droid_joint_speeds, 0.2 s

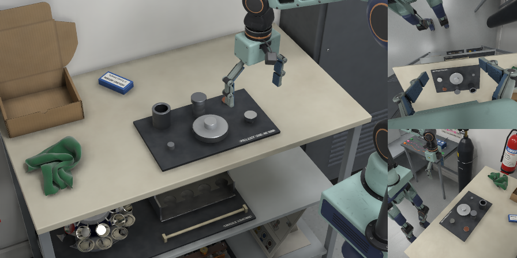R joints 9 4 34 112 -2 65 27, 382 159 324, 0 0 -100, 0 100 0, 138. Torso joints 439. Base. Camera -612 990 1353, 62 -41 -67, -55 -84 0

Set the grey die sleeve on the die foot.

[-0.02, 0.07, 0.01, -0.05, -0.05, 0.01, 0.05, 0.00, 0.000, 0.058, 0.036, 0.00]
